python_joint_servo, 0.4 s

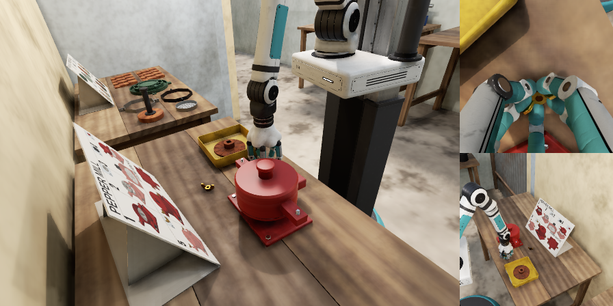R joints -27 36 128 0 15 -70, 408 177 16, 0 0 -100, -13 99 0, 18, tips 0 -13 146, 13 -5 148, 12 16 147, -11 15 147, -12 -5 148. Torso joints 718. Camera 675 816 517, -20 -82 -54, -95 30 -10
arm.servo_j([-0.470, 0.634, 2.232, -0.004, 0.270, -1.225])
arm.gripper.move(0.018)
arm.move_thumb(0.000, -0.013, 0.146)
arm.move_index(0.013, -0.005, 0.148)
arm.move_middle(0.012, 0.016, 0.147)
arm.move_ring(-0.011, 0.015, 0.147)
arm.move_little(-0.012, -0.005, 0.148)
torso.move(0.718)

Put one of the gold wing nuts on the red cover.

arm.servo_j([-0.471, 0.640, 2.231, -0.002, 0.269, -1.227])
arm.gripper.move(0.000)
arm.move_thumb(0.000, -0.001, 0.140)
arm.move_index(-0.004, 0.001, 0.136)
arm.move_middle(0.001, 0.002, 0.138)
arm.move_ring(0.000, 0.001, 0.138)
arm.move_little(0.006, 0.002, 0.136)
